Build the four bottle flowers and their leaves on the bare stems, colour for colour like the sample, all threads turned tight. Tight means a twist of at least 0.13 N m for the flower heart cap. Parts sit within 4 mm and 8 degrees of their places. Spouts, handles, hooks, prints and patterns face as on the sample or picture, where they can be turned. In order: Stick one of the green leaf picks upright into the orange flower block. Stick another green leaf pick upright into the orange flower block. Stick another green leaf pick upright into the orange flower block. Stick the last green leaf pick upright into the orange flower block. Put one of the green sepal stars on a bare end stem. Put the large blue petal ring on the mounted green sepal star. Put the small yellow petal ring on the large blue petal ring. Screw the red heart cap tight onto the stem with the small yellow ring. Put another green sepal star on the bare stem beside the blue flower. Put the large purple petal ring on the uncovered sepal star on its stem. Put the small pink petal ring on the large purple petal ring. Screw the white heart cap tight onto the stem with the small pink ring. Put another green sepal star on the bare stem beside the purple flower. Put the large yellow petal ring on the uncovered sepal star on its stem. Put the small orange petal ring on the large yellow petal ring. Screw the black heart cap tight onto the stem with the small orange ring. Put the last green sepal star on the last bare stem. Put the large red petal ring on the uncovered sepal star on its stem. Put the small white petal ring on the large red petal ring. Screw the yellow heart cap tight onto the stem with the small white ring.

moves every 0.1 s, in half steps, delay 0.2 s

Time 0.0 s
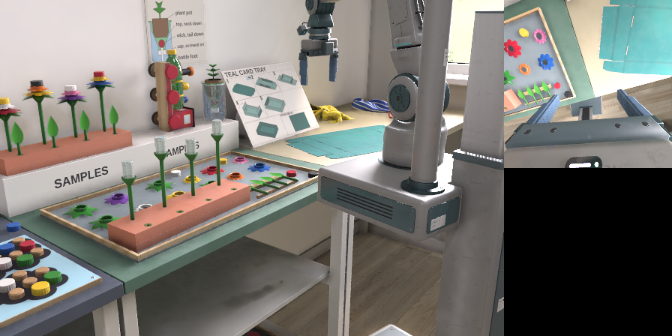C517 R549556650500600501580500560110e584460578

hold
B499500498
B498500494
B496500487
B494500480
B492500474
B490500469
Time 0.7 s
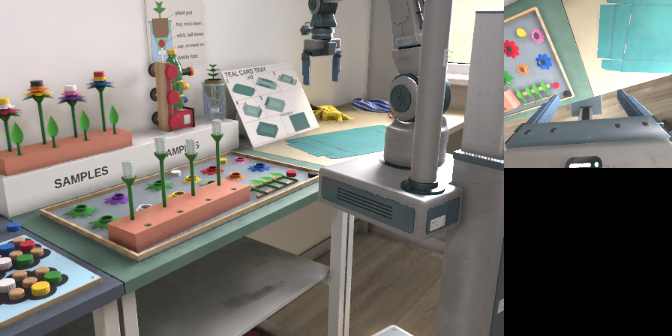C517 R553556650500600501582500558110e586460578

R503500501 B488500463
B487501457
B485501452
B483501448
B482501444
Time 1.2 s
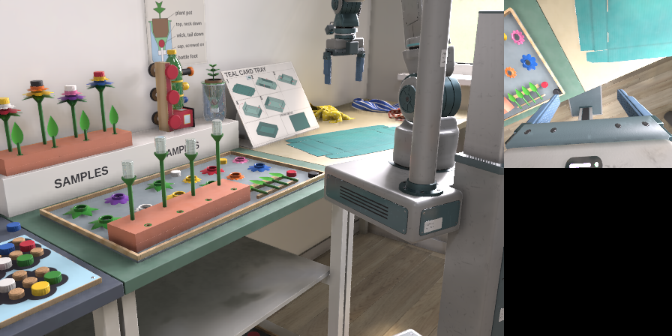C517 R574556652500600501589500545110e595460574

B481501439
B479501435
B477502431
B476502427
B476502424
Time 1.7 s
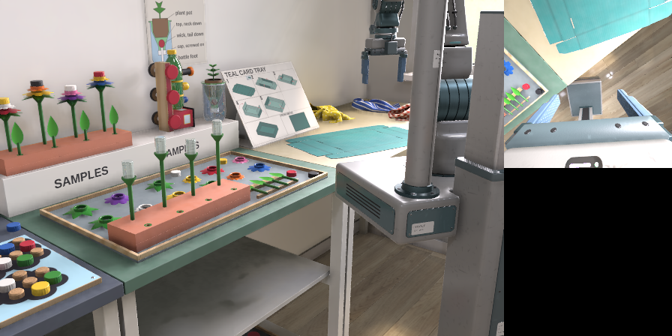C517 R605556646500600501597500523110e609460566

B476502423
R500500500 B475502420
B473502418
B473502417
B473502416
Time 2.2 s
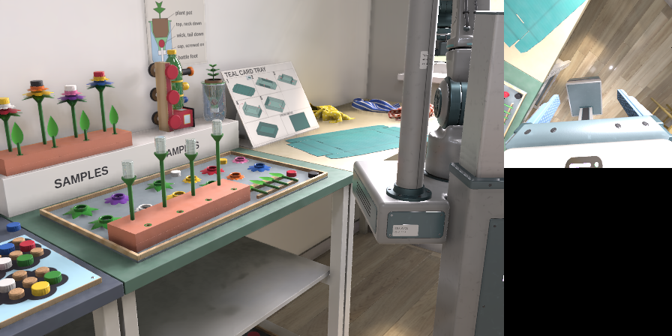C517 R643556630500600501600500493110e622460552

B473503416
B473503416
B473503418
R500500500 B474503420
B474503421
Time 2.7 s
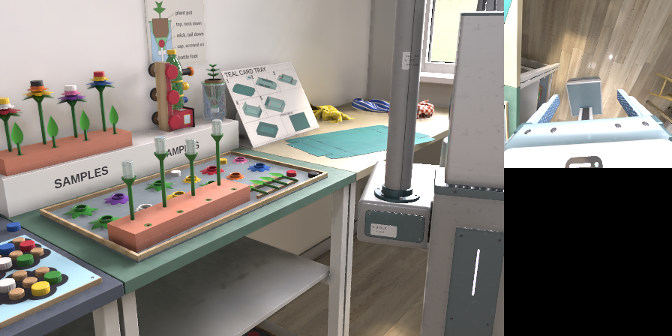C517 R676556600500600501592500461110e631460533

B475502423
B475502425
B476502426
B477502428
B479502433
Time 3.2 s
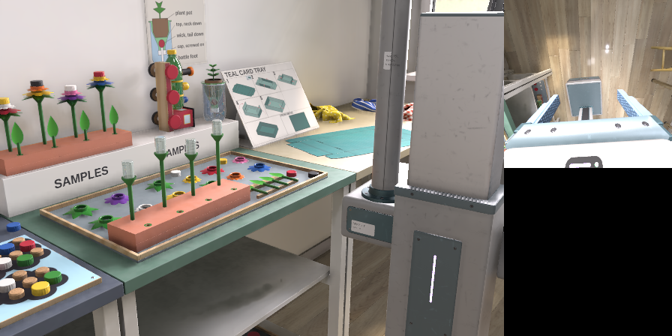C517 R697556561501600501575500433110e633460514

B480502437
B481502441
B483502446
B484502451
R499500503 B486502456
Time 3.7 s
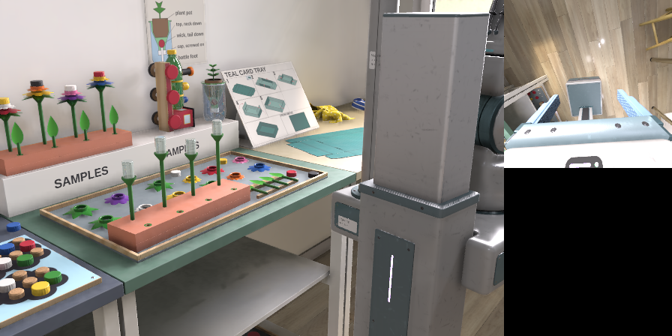C517 R704556532501600501559500419110e631460499

B488502461
B489502466
B491501471
B493501477
B495501483
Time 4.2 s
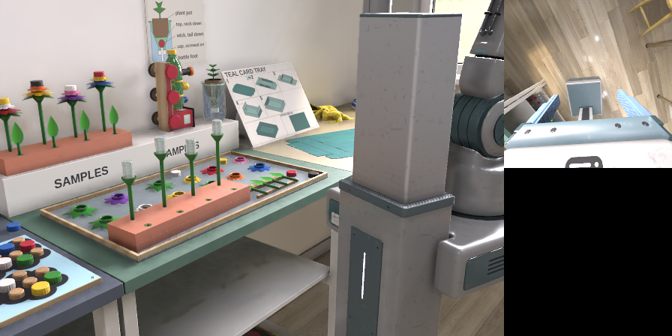C517 R704556513501600500547500412110e628460490

R499500503 B497501488
hold
B500501499
B500501505
B500501512
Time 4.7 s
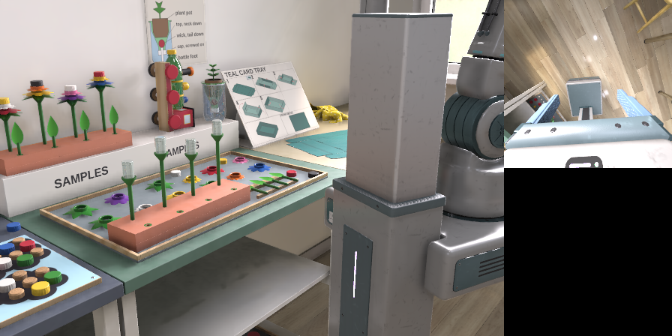C517 R704556509501600500544500410110e627460488

B500501519
B500501525
B500501530
B500501536
R501500502 B500501541
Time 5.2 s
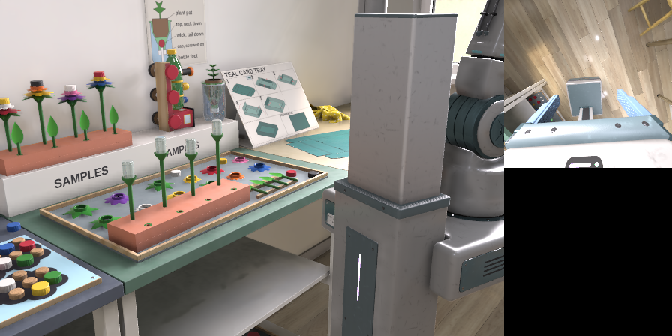C517 R701556518501600500551500414110e626460491

B500501546
R498500501 B500501550
B499501554
B499501558
B499501563
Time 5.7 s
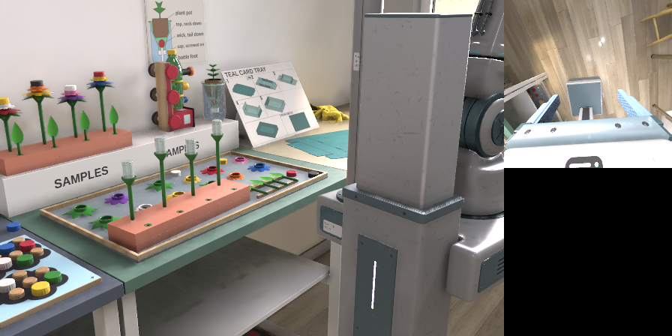C517 R690556540501600500567500426110e622460497

B499501568
B499501571
B499501574
B499502577
B499502579
